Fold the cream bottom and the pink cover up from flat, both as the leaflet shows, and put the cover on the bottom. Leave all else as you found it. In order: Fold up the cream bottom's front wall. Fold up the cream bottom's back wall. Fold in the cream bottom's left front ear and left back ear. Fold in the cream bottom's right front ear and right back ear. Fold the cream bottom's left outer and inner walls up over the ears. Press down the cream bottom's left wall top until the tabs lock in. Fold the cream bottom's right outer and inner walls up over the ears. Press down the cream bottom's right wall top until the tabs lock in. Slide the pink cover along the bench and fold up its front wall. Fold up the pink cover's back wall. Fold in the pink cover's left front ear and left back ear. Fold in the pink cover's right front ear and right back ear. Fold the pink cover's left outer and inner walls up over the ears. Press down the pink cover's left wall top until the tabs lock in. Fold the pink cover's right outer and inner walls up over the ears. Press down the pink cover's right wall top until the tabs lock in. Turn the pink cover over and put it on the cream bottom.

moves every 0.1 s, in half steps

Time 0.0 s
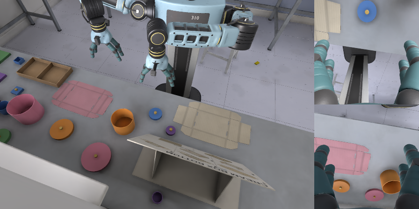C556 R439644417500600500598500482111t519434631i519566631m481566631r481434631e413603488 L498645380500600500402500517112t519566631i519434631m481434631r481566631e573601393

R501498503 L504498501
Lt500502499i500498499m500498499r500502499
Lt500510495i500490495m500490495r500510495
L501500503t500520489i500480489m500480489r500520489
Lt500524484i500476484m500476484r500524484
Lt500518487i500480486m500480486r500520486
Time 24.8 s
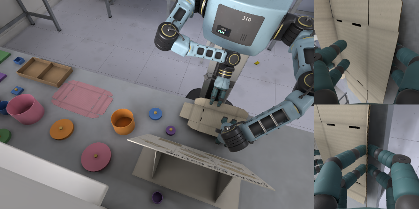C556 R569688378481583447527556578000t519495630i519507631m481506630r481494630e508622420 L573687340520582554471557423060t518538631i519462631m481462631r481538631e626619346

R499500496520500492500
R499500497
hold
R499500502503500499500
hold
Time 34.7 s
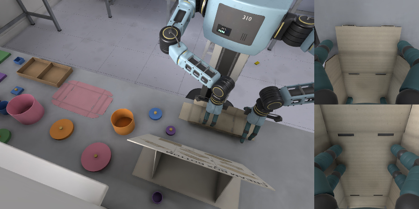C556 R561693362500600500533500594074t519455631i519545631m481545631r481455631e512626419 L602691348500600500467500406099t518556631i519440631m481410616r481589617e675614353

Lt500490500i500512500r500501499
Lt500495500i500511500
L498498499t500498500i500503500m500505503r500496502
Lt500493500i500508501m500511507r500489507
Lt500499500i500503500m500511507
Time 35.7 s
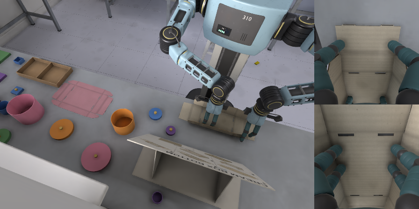C556 R561693362500600500533500594074t519455631i519545631m481545631r481455631e512626419 L602691348500600500467500406063t518539631i519460631m481423625r481579623e675614353

Lt500491499i500511499m500508503r500489505
Rt500500501r500500501 Lt500491499i500511499m500511505r500488506
Lt500491499i500511498m500512505r500487506
Lt500491499i500511498m500513506r500486506
Lt500487498i500515497m500519507r500481507
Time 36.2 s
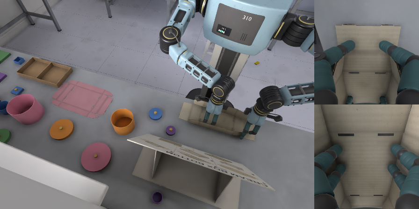C556 R561693362500600500533500594074t519455631i519545631m481545631r481455631e512626419 L602691348500600500467500406033t518525630i519476629m481438631r481563631e675614353

Lt500519501i500480501m500519501r500480501
Li500476502m500517499r500482499
Lm500514496r500485496
Lm500512496r500488496
hold
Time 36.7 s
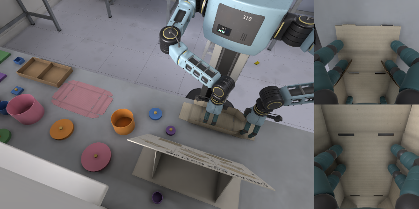C556 R561693362500600500533500594074t519455631i519545631m481545631r481455631e512626419 L602691348500600500467500406073t518545631i519456631m481460630r481539629e675614353

hold
Rt500499500 L490500503m500501499r500499500e490492492
Ri500502501 L479500505m500498500r500502501
L469500510m500497501r500503501
Rr500499500 L460500511m500496501r500504501
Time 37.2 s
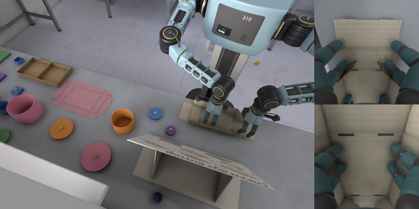C556 R561693362500600500533500594074t519455631i519545631m481545631r481455631e512627419 L599691348500600500467500406074t518545631i519455631m481460629r481540629e672613352

Rm500501501 L457500514m500495501r500504501
L452500517m500496501r500505501
L449500518m500496501r500504501
Rt500499500 L448500520m500497501r500504501
Rt500499499 L448504520m500497501r500503501
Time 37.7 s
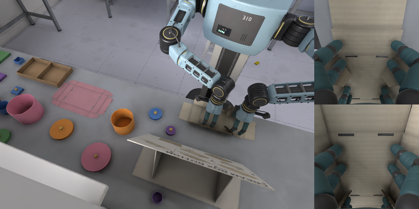C556 R561693362500600500533500594074t519455631i519545631m481545631r481455631e512627419 L591691351500600500467500406074t518545631i519455631m481456630r481544631e664613348

Ri500502500 L449506518m500497501
L459506515
L473504510
Rt500501500 L490500505
Rt500501501 L502494501
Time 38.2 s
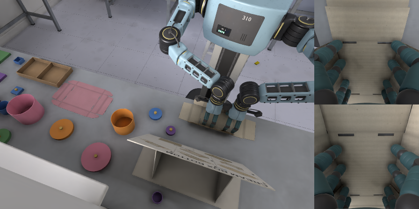C556 R561693362501600500533499594075t519454630i519545631m481545631r481455631e512627419 L584692354500600500467500406074t518545631i519455631m481455632r481546632e656613346

Rm500501500 L517476495
R499520504 L529454489r500499500
R499508504 L534430487m500500499
R499488504 L532418488
R499444504 L522430493m500501500
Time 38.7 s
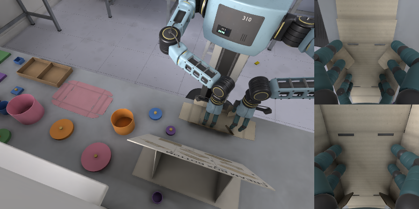C556 R561693362500600500533500594075t519454631i519546631m481546631r481454631e512626419 L589681351499600500467500406074t518545631i519455631m481454631r481545632e663611348

R499398504 L513454498e514478507
R499396504i500499500m500499500 L505476504e506484502
Rr500501500 L502490505
hold
R499490502
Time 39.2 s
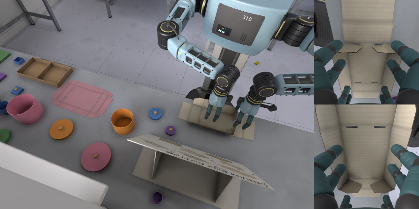C556 R561679362500600500533500594075t519455631i519546631m481545631r481454631e510620419 L590677351500600500467500406074t518545631i519455631m481455631r481545632e666608349

hold
hold
hold
R475500510t500492500i500507500m500508500r500492500 L480494510
R448500520t500480500i500519500m500520500r500481500 L460490516
R415500531t500472494i500530493m500530493r500470493 L439492523
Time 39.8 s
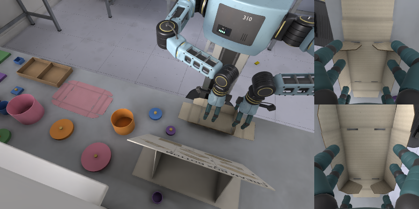C556 R559678363500600500533500594090t519446632i519553632m481553632r481447632e508619420 L589677352500600500467500406074t518545631i519455631m481455631r481545632e663608348

R390502540t500464484i500537484m500537484r500463484 L429498526500502500500
R385510542t500470483i500532482m500532482r500468482 L443516522
R397522540500502500500t500481487i500521486 L465532515
R430538530 L487544508
R462550518 L497548503
